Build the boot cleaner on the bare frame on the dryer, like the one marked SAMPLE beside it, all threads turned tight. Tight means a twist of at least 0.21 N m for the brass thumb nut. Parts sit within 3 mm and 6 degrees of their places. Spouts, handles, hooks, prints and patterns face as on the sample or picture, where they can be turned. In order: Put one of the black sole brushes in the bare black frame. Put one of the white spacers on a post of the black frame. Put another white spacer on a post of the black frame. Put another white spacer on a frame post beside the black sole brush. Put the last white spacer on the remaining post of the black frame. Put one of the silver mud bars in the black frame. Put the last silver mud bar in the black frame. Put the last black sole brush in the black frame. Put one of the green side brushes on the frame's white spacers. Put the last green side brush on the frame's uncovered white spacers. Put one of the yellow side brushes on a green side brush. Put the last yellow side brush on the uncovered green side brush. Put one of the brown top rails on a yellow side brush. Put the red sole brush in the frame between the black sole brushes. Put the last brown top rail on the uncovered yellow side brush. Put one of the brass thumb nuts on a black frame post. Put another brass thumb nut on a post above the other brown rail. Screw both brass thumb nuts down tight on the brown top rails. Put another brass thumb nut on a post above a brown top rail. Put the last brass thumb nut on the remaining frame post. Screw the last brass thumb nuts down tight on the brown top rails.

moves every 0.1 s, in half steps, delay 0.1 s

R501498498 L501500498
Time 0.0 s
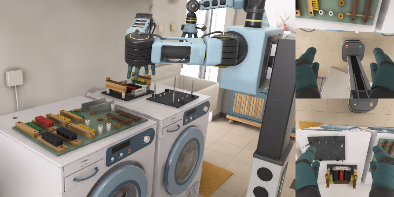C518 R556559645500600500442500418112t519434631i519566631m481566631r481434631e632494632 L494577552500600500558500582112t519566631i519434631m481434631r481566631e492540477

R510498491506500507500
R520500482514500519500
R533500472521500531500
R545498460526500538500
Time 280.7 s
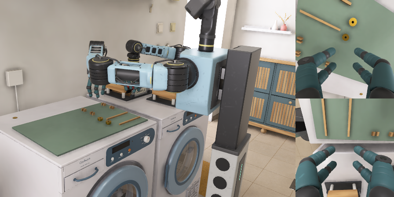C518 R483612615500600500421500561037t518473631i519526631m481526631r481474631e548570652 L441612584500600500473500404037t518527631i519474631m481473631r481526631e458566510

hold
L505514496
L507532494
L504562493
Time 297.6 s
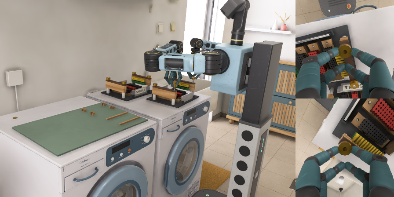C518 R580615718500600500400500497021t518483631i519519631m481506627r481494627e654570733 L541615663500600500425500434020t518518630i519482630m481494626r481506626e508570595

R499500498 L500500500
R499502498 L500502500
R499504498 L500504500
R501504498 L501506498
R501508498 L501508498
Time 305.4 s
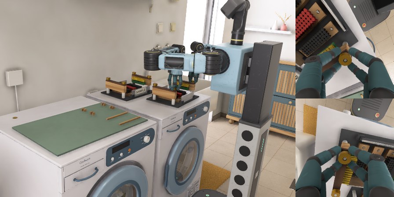C518 R580620713500600500491500400014t519485631i519515631m481514631r481485631e654573733 L544620660500600500557500418015t519515632i519484631m481485631r481515631e508569593

R501498498500354500500i500499500 L501498498500354500500i500501499m500501500
R501498498500354500500e498494501 L501498498500354500500i500501500
R501500498500354500500r500501500 L501498498500354500500
R499500498500354500500 L501500498502354499500
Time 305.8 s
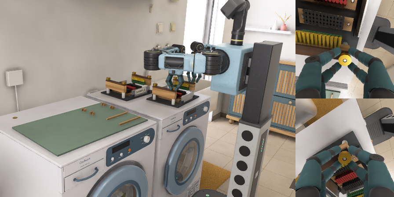C518 R580620713500600500566500425013t519485631i519515631m481515631r481485631e654572733 L544620660500600500599500485013t518515631i519485631m481485631r481515631e508569593

R501500498500352500500 L501500498502354499500
R501498498501352502500 L501500498500354500500
R501498498501352502500 L499498498500352500500
R501498498501354502500 L499498498500352500500
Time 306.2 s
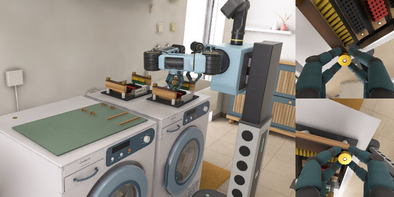C518 R580620713500600500599500487013t519485631i519514631m481515631r481486631e654572733 L544620660500600500585500553013t518515631i519485631m481485631r481515631e508569593

R501498498500354500500 L501498498501354502500
R499498498500354500500e496494501 L501500498500354500500
R499500496500354500500 L501500498500354500500
R499500498500354500500 L501500498500354500500
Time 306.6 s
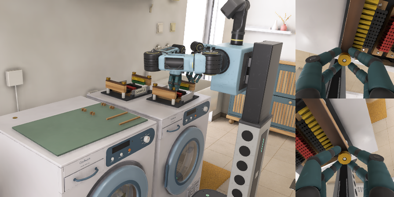C518 R580620713500600499577500563013t519485631i519514631m481515631r481486631e654572733 L544620660500600500519500598013t518515631i519485631m481485631r481515631e508570593

R501498498500354500500 L501500496500354500500
R501498498500354500500 L501498498500354500500
R501498498500354500500 L499498498500354500500
R501498498500354500500 L499498498500352500500
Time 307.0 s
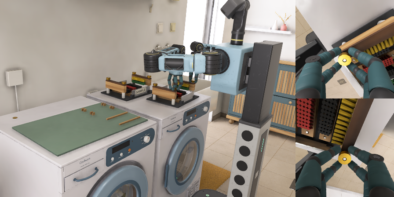C518 R580620713501600500497500600013t519485631i519514631m481515631r481486631e654572733 L544620660500600500434500575013t518515631i519485631m481485631r481515631e508571593

R499498498500354500500 L499500498500352500500
R499498498500354500500 L501500498500354500500
R499498496498352501500e496496501 L501500498500354500500
R501500496498352501500 L501500498500354500500e501500502
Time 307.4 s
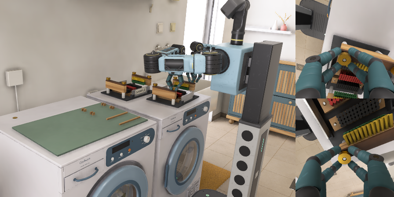C518 R580620713501600500432500574013t519485631i519514631m481515631r481486631e653572733 L544620660500600500401500513013t518515631i519485631m481485631r481515631e508572593

R501500498500354500500 L501498496500354500500
R501500498500362500500t500505500i500495500m500494500r500505500 L499498496500360500500t500495500i500505500m500505500r500495500
R501498498500398500500 L499498498500398500500
R501498498500442500500t500505500i500495500m500494500r500505500 L499500498500442500500t500495500i500505500m500505500
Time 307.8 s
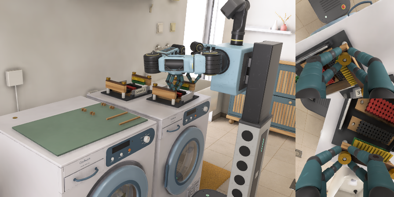C518 R580620713500600500400500502005t519489631i519511631m481510631r481489631e653572733 L544620660500600500422500438005t518510631i519489631m481489631r481511631e508573593

R501498498500476500500t500505500i500495500m500494500r500505500 Lt500494500i500505500m500505500r500495500
Rt500505500i500495500m500494500r500505500 Lt500496500i500506500m500505500r500495500
Rt500505500i500495500r500505500 Lt500500499m500505500r500495500
Rt500503499i500495498m500494497r500506498 Lt500497498i500504498m500502499r500498499
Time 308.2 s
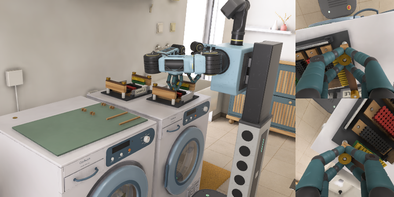C518 R580620713500600500400500496000t519493631i519508632m481507632r481492632e653572733 L544620660500600500425500434001t519509632i519491632m481492632r481508631e508573593

Rt500507497i500489495m500488494r500512495 Lt500493497i500508496m500507496r500494497
Ri500488495 Lt500490496i500512494m500511494r500490495
R499500498500524500500m500488495 L501498498500524500500t500492497i500510495m500509495r500491495
R501498498500568500500m500491496 L501498498500566500500t500493497i500510495m500510495r500491495
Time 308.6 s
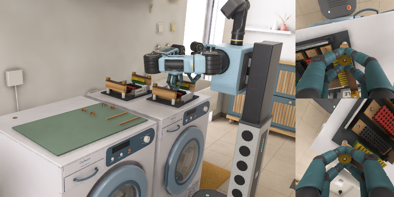C518 R580620713500600500400500499000t519496630i519505631m481503630r481496631e653572733 L544620660500600499424500435000t519506631i519493631m481494630r481506630e508573593

R501498498500608500500 L501498498500608500500t500492497i500511494m500511495r500490495
R501498498500634500500e500498500 L501498498500634500500i500512494m500511495
R501498498500644500500t499505497i500491495m500490495r500510495 L501498498500642500500r500490495
R501498496502646499500t499506498i500489495m500489495r500511495 L499498498500646500500t499494497i500511495r500491496
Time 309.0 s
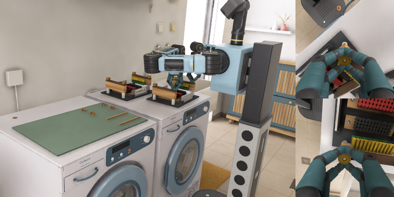C518 R580620713500600499420501559000t519496630i519504631m481503631r481496631e654572733 L544620660500600499400500494000t519503630i519495630m481497629r481504629e508572593

R501498496502646499500t499507497i500488494m500488494r500512494 L499498498502646499500
R501498496500646500500 L499496498502646499500
R501498498500646500500t499505497i500491495m500490495r500509495 L499496498500646500500
R499498498500646500500e498498501 L501496498500646500500
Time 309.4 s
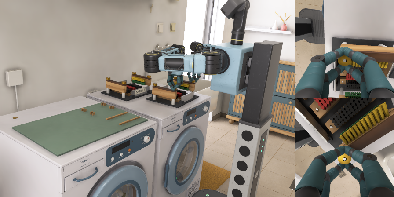C518 R580620713500600499488501599000t519497630i519503631m481503631r481497631e654572733 L544620660500600500427500568000t519502629i519495630m481497629r481504629e508571593

R499498498500646500500 L501496498500648500500
R499496496502648499500t499507497i500488494m500488494r500512494 L499496498500648500500
R499496496502648499500 L499496498500648500500
R499496496502648499500 L499498498500646500500
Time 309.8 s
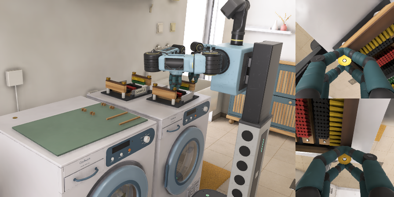C518 R580620713500600499564500577000t519497630i519503630m481503631r481497630e654572733 L544620660500600499500501600000t519502629i519495630m481497629r481504629e508571593

R499496498500646500500 L499498498502646499500
R499498498501646502500 L499496498502646499500
R499498498500646500500i500489495r500510495e498494501 L499496498502646499500
R499498498502646499500 L499496498500646500500
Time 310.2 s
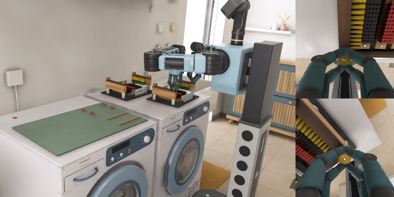C518 R580620713499600500600501496000t519497630i519504631m481503631r481497630e654573732 L544620660500600500579500561000t519502629i519495630m481497629r481504629e508570593

R499496498500648500500 L499496498500646500500
R501496498500648500500t499505498i500490495m500489495 L499496498500648500500
R501496498500648500500 L499496498500648500500
R501498498500646500500m500490495r500509496 L499496498500648500500
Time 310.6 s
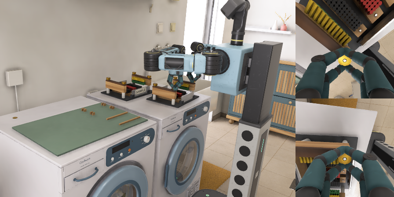C518 R580620713499600500566500424000t519497630i519504631m481503631r481497631e654572733 L544620660500600500599500484000t519502629i519496630m481497629r481504630e508570593

R499498498500646500500t499505498i500491496m500491496r500508496 L499496498500646500500
R499498498500646500500 L501496498500646500500
R499496498499646498500 L501496498500646500500
R499498498499646498500t499504498i500492496m500492496r500507496 L501496498500646500500
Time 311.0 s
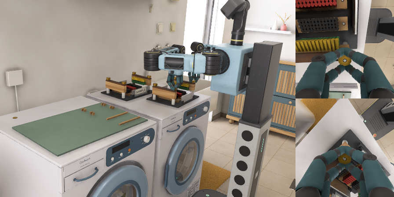C518 R580620713500600500501500400000t519496631i519504631m481504631r481497631e654573733 L544620660500600500564500424000t519502629i519496630m481497629r481504630e508569593

R501496498500648500500e494496500 L499496498500648500500
R501496498500648500500 L499496498500648500500
R501496498500624500500t499503498i500494497m500494497r500506497 L499496498500624500500t499497498i500509495m500507496r500492496
R501498498500580500500t499498500i500501499m500501499r500499499 L501496498500580500500t499503500i500501498m500499499r500499499
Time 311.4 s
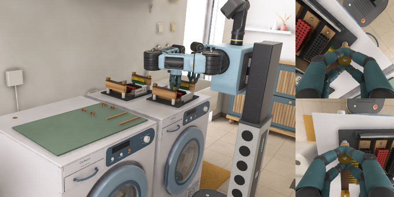C518 R580620713500600500429500430000t519496631i519504631m481504631r481497631e654573733 L544620660500600500490500400000t519502629i519496630m481497629r481504630e508569593

R501496498500514500500t499492500i500508500m500508500r500492500 L501496498500514500500t499510502i500493501m500491502r500507501
R501496498500446500500t500490500i500510500m500510500r500489500 L501496498500446500500t499511502i500490501m500489502r500510501
R501496498500394500500t500490500i500511500m500510500r500489500 L501496498500394500500t499511502i500490502m500488502r500510502
R501498498500366500500t500495500i500508500r500492500 L501500498500366500500i500493501m500492501r500508501e501498502
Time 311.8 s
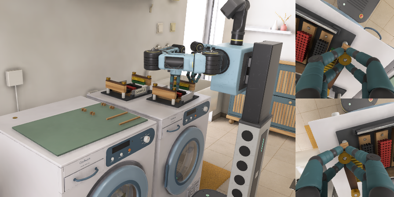C518 R580620713500600500445500417013t519485631i519514631m481514631r481486631e654573733 L544620660500600500511500401012t518515632i519486631m481486631r481513631e508569593

R499500498500356500500i500503500m500502500r500497500 L499500498500356500500t500502500i500497500m500497500r500503500
R499500498500354500500t500501500 L499500498500354500500t500499500i500500499
R499500496500354500500i500499500r500501500 L501500496502354499500i500501500m500501500r500499500
R501498496501354502500e500496500 L501500496502354499500
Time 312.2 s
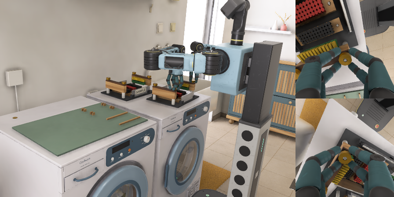C518 R580620713500600500512500401014t519485631i519516631m481515631r481485631e653573733 L544620660500600500573500431014t518515632i519485631m481485631r481515631e508569593

R501498496501354502500 L501498496502354499500
R501498498501354502500 L501498498500354500500
R501498498500354500500 L501498498500354500500
R501498498500354500500 L499500498500354500500
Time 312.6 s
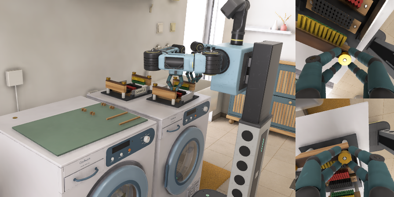C518 R580620713500600500580500440014t519486631i519515631m481515631r481485631e654573733 L544620660500600500600500505013t518515632i519485631m481485631r481515631e508569593

R501498498500354500500e496492501 L499500498500354500500
R501498498501354502500 L501498498500354500500
R501498498501354502500 L501498498500354500500
R501498498501354502500 L501498498500354500500
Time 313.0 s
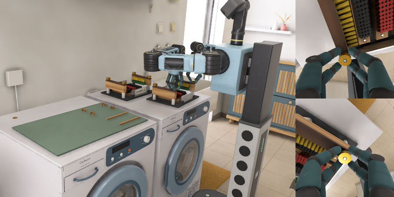C518 R580620713500600499598500517013t519486631i519515631m481515631r481485630e654572733 L544620660500600500565500576013t518515632i519485631m481485631r481515631e508570593

R501500498500354500500 L501500498500352500500
R499500498500352500500 L501500498500352500500e501496502
R499500498500352500500 L501500498500354500500
R499498498500354500500 L499498498500354500500
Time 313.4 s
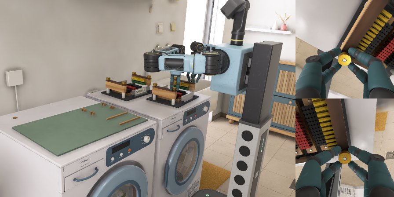C518 R580620713500600499546501589013t519486631i519515631m481515631r481485630e654572733 L544620660500600500479500598013t518515632i519485631m481485631r481515631e508570593

R501498498501354502500 L501500498500354500500
R501498498501354502500 L501498498500354500500
R501498498500354500500 L501500498500354500500
R501498498500354500500 L501498498500354500500
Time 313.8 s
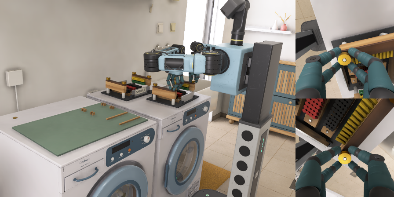C518 R580620713500600500467500594013t519486631i519515631m481515631r481485630e654572733 L544620660500600500414500552013t518515632i519485631m481485631r481515631e508571593

R499498498500354500500e496494501 L499500498500354500500
R499498498500354500500 L499498498500352500500
R499498498500354500500 L499498496500352500500
R501500498500352500500 L501498496500354500500
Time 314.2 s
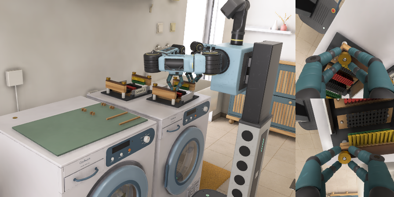C518 R580620713500600500414500550013t519486631i519515631m481515631r481485630e653571733 L544620660500600500401500483013t518515632i519485631m481485631r481515631e508572593

R501500498500376500500t500504500i500496500m500495500r500504500 L501500498500378500500t500494500i500505500m500505500r500495500
R501500498500420500500 L501500498500420500500
R501498498500462500500i500496500m500495500 Lt500493500i500506500m500506500r500495500
Rt500504500i500496500m500495500r500504500 Lt500494500i500506500m500506500r500495500
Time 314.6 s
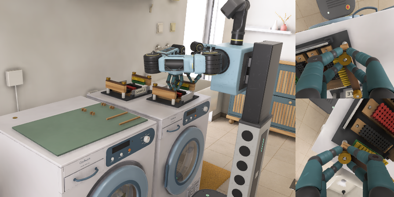C518 R580620713500600500400500497006t519489631i519511631m481510631r481489630e654572733 L544620660500600500425500434002t518509632i519490631m481490631r481510631e508573593

Ri500496500m500495500 Lt500495499i500506500m500506500r500495500
Rt500504500i500496500m500495500r500504500 Lt500497499i500503500m500503500
Rt500504500i500496500r500504500 Lt500495497i500505497m500505497r500495497
Rt500504500i500496500 Lt500492496i500509495m500509495r500492495
